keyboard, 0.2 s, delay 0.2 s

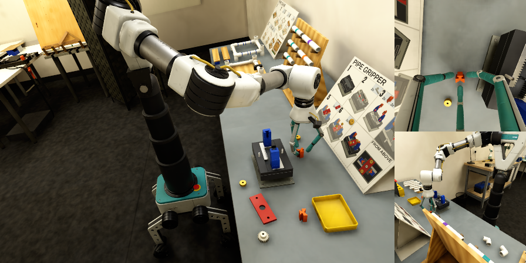R 258 702 732, 0 100 0, -96 -1 29, 35, tips 0 -24 200, 21 12 199, -21 12 199. Base. Camera 740, -12 59 80, 98 19 0

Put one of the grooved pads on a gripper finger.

> x7 thumb 0 5 0 index -4 -2 1 middle 3 -2 1
